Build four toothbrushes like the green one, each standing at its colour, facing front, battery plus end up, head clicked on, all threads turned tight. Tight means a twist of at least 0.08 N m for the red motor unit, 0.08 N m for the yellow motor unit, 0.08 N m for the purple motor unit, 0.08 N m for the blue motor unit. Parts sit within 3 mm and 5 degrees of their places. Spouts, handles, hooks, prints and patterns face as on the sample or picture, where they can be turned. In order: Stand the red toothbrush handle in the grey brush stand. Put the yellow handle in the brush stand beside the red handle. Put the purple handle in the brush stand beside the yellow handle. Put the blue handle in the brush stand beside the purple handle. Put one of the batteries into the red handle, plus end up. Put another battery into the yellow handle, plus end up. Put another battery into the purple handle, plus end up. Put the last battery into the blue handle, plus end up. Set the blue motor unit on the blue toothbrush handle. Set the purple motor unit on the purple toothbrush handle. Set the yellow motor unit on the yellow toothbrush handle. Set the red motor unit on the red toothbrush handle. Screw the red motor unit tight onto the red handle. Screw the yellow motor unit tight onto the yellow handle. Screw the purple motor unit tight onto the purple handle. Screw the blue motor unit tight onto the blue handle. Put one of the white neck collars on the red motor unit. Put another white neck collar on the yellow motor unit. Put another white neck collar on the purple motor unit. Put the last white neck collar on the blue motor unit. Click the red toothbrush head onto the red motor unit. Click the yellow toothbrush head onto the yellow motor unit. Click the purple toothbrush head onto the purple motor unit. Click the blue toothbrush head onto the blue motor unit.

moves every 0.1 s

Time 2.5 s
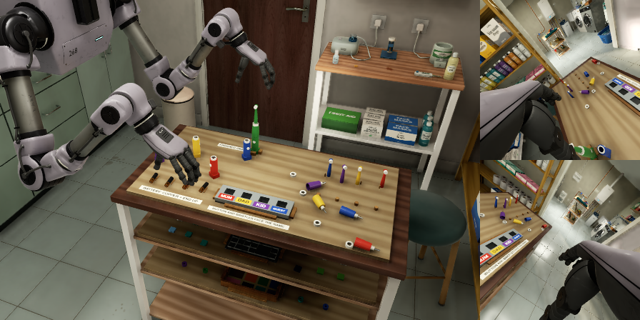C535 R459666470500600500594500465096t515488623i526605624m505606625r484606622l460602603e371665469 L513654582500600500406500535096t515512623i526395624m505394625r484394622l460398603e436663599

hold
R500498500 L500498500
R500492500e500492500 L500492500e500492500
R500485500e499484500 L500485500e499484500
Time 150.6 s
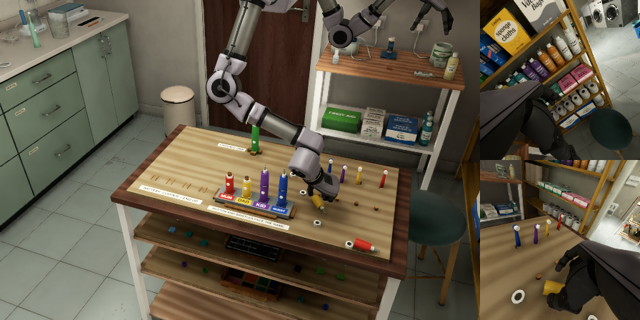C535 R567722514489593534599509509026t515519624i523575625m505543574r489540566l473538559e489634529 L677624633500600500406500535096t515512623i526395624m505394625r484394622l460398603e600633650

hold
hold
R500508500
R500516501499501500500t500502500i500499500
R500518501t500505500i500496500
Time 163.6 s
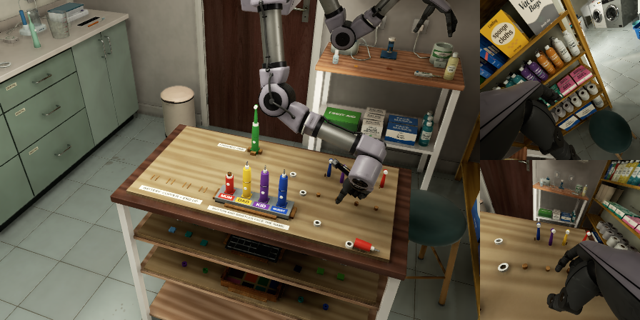C535 R584717503467593516563509577026t515518624i523574626m505543574r489540566l473538559e528638520 L679624625500600500406500535096t515512623i526395624m505394625r484394622l460398603e601633644

B531453500
B534448500
B535449500
B533452500
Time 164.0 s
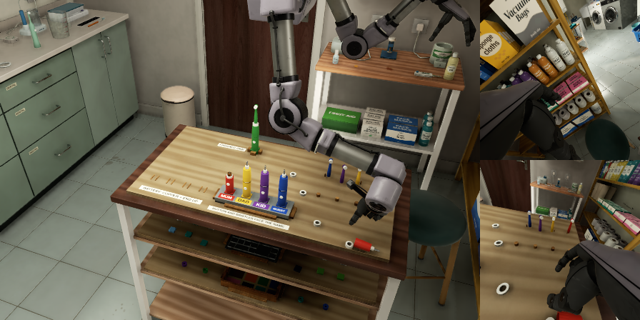C535 R590717478467593516563509577026t515518624i523574626m505543574r489540566l473538559e533638497 L684624601500600500406500535096t515512623i526395624m505394625r484394622l460398603e607633621

B527460500
B520470500
B511484500
hold
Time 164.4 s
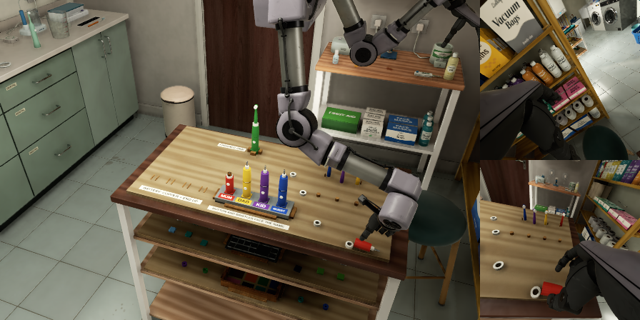C535 R593717465467593516563509577026t515518624i523574626m505543574r489540566l473538559e537638481 L688624588500600500406500535096t515512623i526395624m505394625r484394622l460398603e611633605

hold
R499501501500499500500
hold
hold
hold
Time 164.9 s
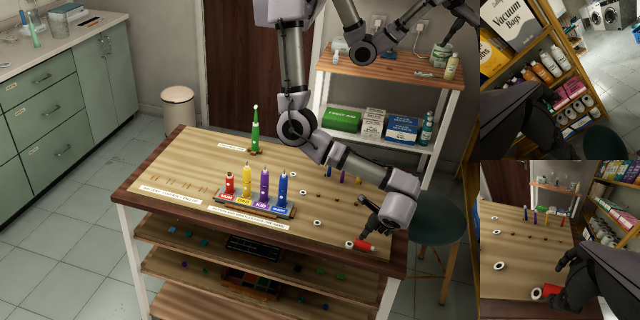C535 R593717466467593515562509578026t515518624i523574626m505543574r489540566l473538559e538638482 L687624589500600500406500535096t515512623i526395624m505394625r484394622l460398603e611633606

R500504500
R499508500
R499511501
R499511501500500499500
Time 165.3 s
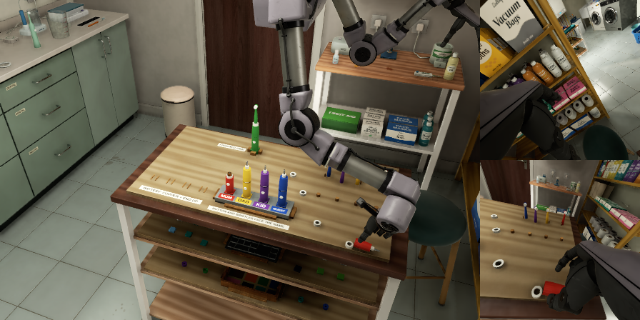C535 R592720466467593516563509577026t515518624i523574626m505543574r489540566l473538559e539638482 L687624589500600500406500535096t515512623i526395624m505394625r484394622l460398603e611633606

R500508500
R500504500
hold
R500501500
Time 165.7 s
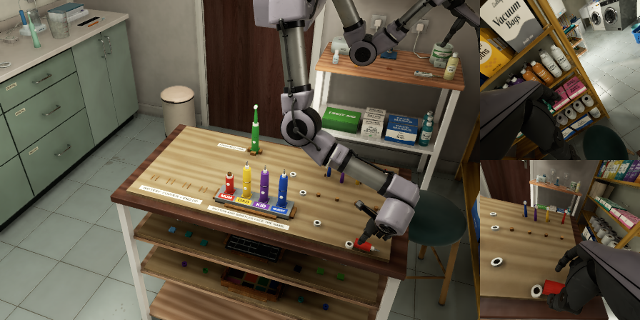C535 R592722466468593516563509578026t515518624i523574626m505543574r489540566l473538559e540638482 L687624589500600500406500535096t515512623i526395624m505394625r484394622l460398603e611633606

hold
hold
R500507500
R499515500500501500500t500502500i500499500
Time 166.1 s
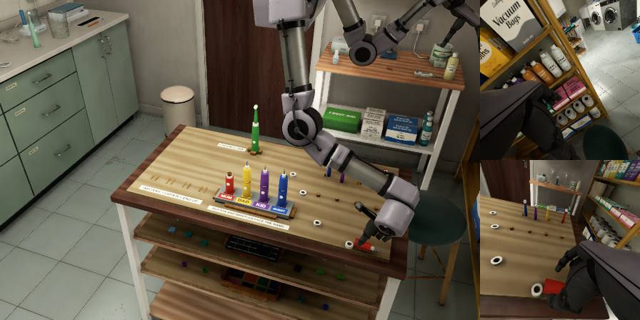C535 R592724466468593516563509577026t515518624i523574626m505543574r489540566l473538559e541638482 L687624589500600500406500535096t515512623i526395624m505394625r484394622l460398603e611633606

R500518501t500505500i499495500
R500516500t500508500i499492500
R501512500t500510500i499490500
R500509500t500502500i500497500
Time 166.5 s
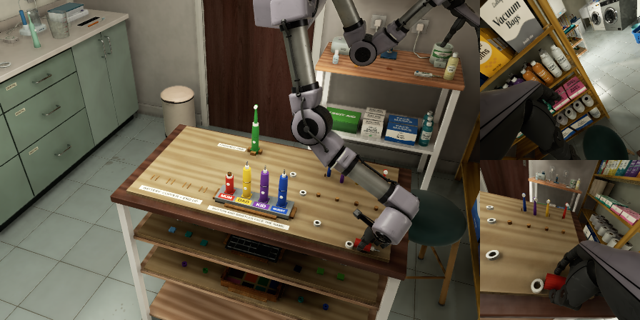C535 R592730466468593516563509577013t515526624i522566626m505543574r489540566l473538559e547637482 L687624589500600500406500535096t515512623i526395624m505394625r484394622l460398603e611633606

Rt501507499i500493498m500500499r500500499l500500499
R499503500t502516496i499485495m500500497r500500497l500500497
Rt502525492i498477491
R500501500i498477491m500500497r500500497l500500498
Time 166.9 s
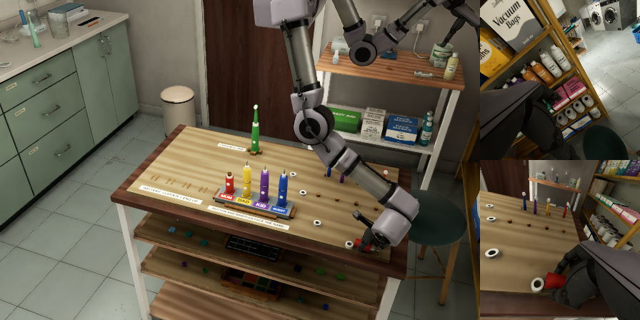C535 R592731466468593516563509577010t514529624i522564625m505543571r489540563l473538557e548637482 L687624589500600500406500535096t515512623i526395624m505394625r484394622l460398603e611633606

Rt503524492i498476491m500500497r500500497l500500498
Ri498476490m500500497l500500498
Rm500500497r500500497l500500498
hold
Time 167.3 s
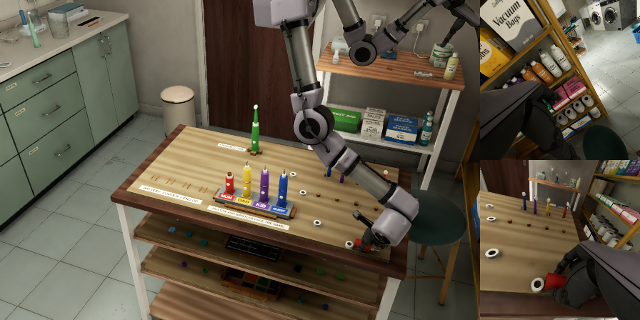C535 R592731466468593516563509577010t514528624i522564625m505543567r489540559l473538554e548637482 L687624589500600500406500535096t515512623i526395624m505394625r484394622l460398603e611633606

R500499500m500500497r500501497l500501498
R500489500
R502478501
R509472504t506524492m500501498r500501499l500501498
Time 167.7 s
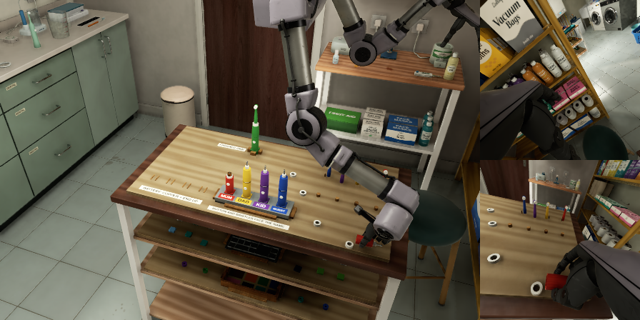C535 R593725466468593516563509577010t512529624i522564625m505543565r488541557l473539553e544638482 L687624589500600500406500535096t515512623i526395624m505394625r484394622l460398603e611633606

R518473509
R526475512
R528479514
R528486512t507524491m500501499r500501499l500501500
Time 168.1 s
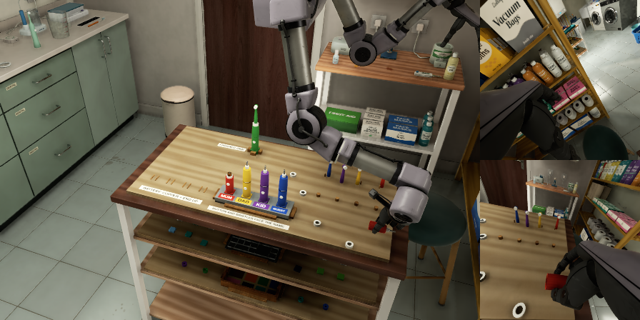C535 R603716471468593516563509577011t512529624i522564625m505544563r488542556l472539551e544639485 L687624589500600500406500535096t515512623i526395624m505394625r484394622l460398603e611633606

R524492511
R515498506
R506502503
hold
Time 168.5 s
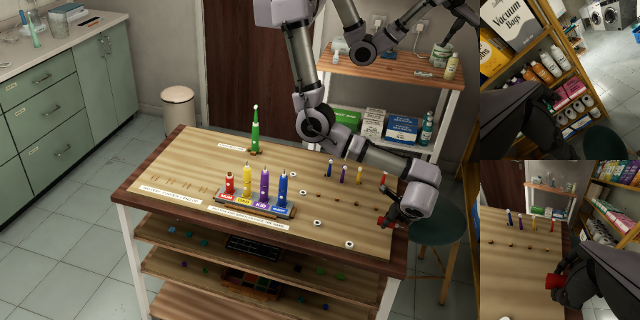C535 R609715473468593516563509577011t513529624i522564625m505545562r488543555l472540551e550638487 L687624589500600500406500535096t515512623i526395624m505394625r484394622l460398603e611633606

hold
hold
B498501500
B492503500
Rt507524492 B482507500
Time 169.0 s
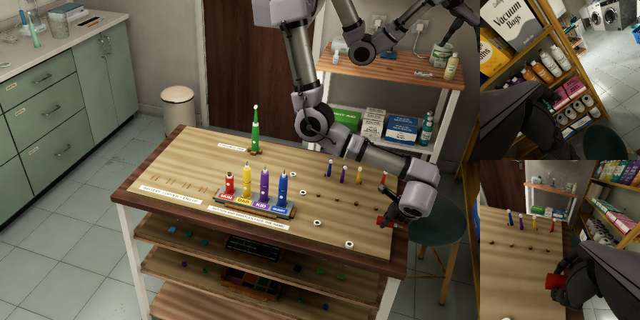C535 R607715474468593516563509577011t513529624i522564625m505545562r488543555l472540551e549638488 L686624590500600500406500535096t515512623i526395624m505394625r484394622l460398603e610633607

B472511500
B463514500
B456517500
B449519500
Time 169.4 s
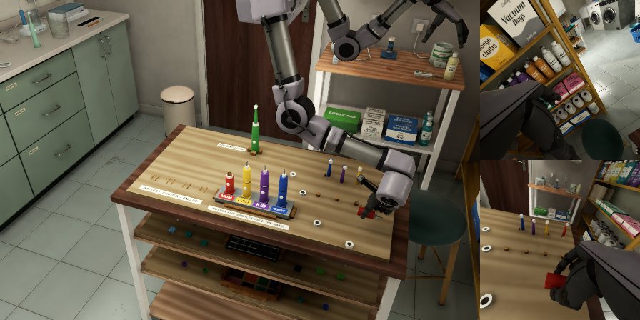C535 R594715486468593516563509577011t514528624i522564625m505545562r488543555l472540551e538638498 L673624601500600500406500535096t515512623i526395624m505394625r484394622l460398603e599633616

B444521500
B437524500
B434525500
B433526500
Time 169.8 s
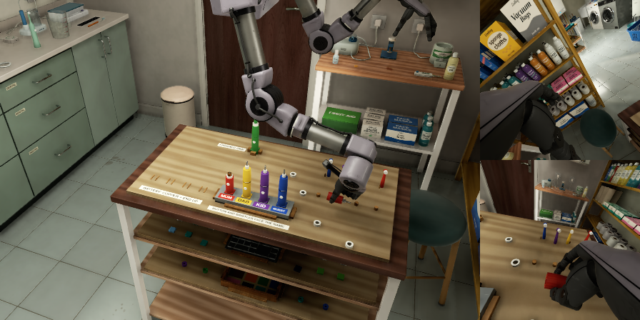C535 R574715504468593516563509577011t514528624i522564625m505545562r488543555l472540551e518638515 L653624619500600500406500535096t515512623i526395624m505394625r484394622l460398603e579633634

B431526500
B433526500
B434525500
B437524500
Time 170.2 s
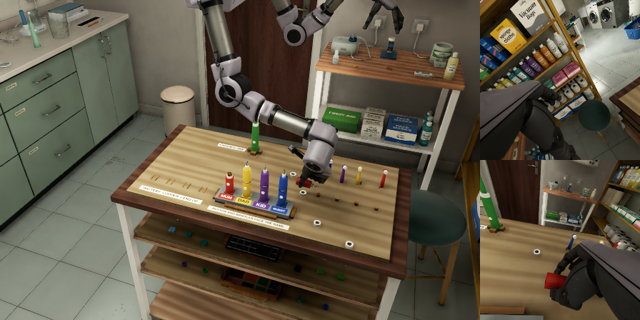C535 R551715523468593516563509577011t515528624i522564625m505545562r488543555l472540551e496638535 L630624639500600500406500535096t515512623i526395624m505394625r484394622l460398603e557633653

B442522500
B448520500
B456517500
B463514500
